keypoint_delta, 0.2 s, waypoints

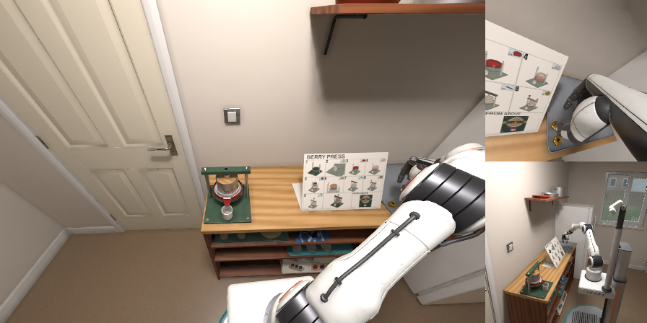R 745 595 526, -1 100 0, 45 1 89, 23, tips 21 36 176, 22 97 178, 9 62 106, -14 57 94, -30 55 85. Base. Camera 775, 0 65 76, 100 0 0

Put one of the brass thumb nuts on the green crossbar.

R536535501500501498506500506t500500500i500500500m500500500r500500500l500500501 B500500500
